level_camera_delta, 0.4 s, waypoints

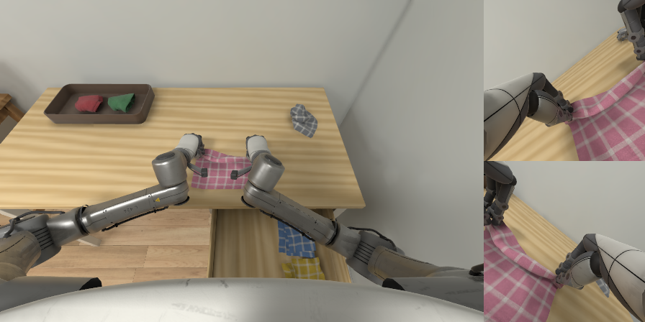R 35 617 443, -3 95 33, -8 -33 94, 0, tips 17 41 135, 25 53 135, 6 53 136, -11 52 132. L -157 624 456, 4 95 32, -11 33 -94, 0, tips 17 -43 135, 26 -56 136, 6 -49 135, -11 -51 132. Base. Head 0 56. Camera 1519, 0 83 56, 100 0 0

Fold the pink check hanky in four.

R498506468511499502500t502519494i498492497m500494497r500501500 L499503474511500498501t502482494i497511496m500502499r500500500 B500500500
